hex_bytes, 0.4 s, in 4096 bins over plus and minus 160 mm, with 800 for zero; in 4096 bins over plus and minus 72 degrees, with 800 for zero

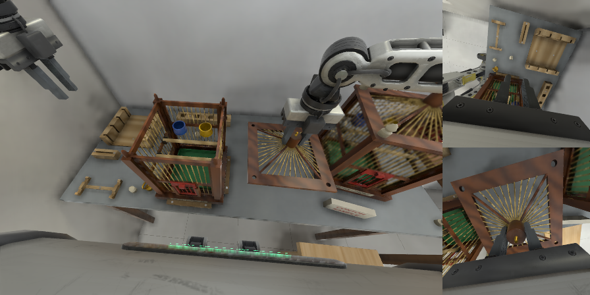R 203 330 258, 0 100 0, 99 0 -11, 33. L -374 209 316, 0 100 0, 9 0 100, 24. Base. Head 4 55. Camera 550, 0 82 58, 100 0 0

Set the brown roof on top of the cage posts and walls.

7D16042B2800800800CA2800800800800800800C89800800800800800
